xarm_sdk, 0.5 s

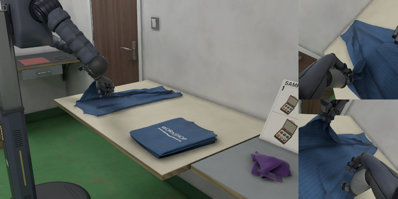R 407 -52 887, 0 0 -100, 95 31 0, 34, tips 15 22 124, 21 71 125, 4 72 125, -13 72 122, -27 74 109. L 466 135 928, 2 0 -100, -98 21 -2, 0, tips 15 -38 126, 22 -51 126, 3 -51 126, -13 -47 122, -28 -49 109. Base. Camera -461 -1734 1489, 55 77 -32, 81 -59 -2
right.set_servo_cartesian([406.9, -52.5, 887.1, -179.8, 0.2, 107.9])
right.set_gripper_position(301)
right.move_thumb(15.1, 22.4, 124.0)
right.move_index(21.0, 71.4, 125.2)
right.move_middle(3.9, 71.5, 125.0)
right.move_ring(-12.6, 72.1, 121.8)
right.move_little(-27.4, 73.6, 108.8)
left.set_servo_cartesian([465.6, 135.3, 928.1, -179.0, 0.1, -102.3])
left.set_gripper_position(0)
left.move_thumb(14.8, -37.9, 125.7)
left.move_index(22.0, -51.5, 126.0)
left.move_middle(3.4, -50.8, 125.7)
left.move_ring(-12.8, -47.2, 121.9)
left.move_little(-27.9, -49.4, 109.1)
base.move(0.0, 0.0, 0.0)

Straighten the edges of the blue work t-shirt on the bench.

right.set_servo_cartesian([398.6, -29.0, 877.3, -180.2, 0.0, 106.0])
right.set_gripper_position(436)
right.move_thumb(15.1, 14.6, 124.0)
right.move_index(21.0, 79.1, 125.2)
right.move_middle(3.9, 79.4, 125.0)
right.move_ring(-12.6, 78.9, 121.8)
right.move_little(-27.5, 81.8, 108.9)
left.set_servo_cartesian([465.6, 135.4, 928.2, -179.0, 0.1, -102.3])
left.set_gripper_position(4)
left.move_thumb(17.3, -62.4, 116.7)
left.move_index(20.3, -38.2, 121.0)
left.move_middle(4.5, -45.2, 123.3)
left.move_ring(-12.7, -47.9, 121.9)
left.move_little(-27.7, -49.8, 109.3)
base.move(0.1, 0.0, 0.0)
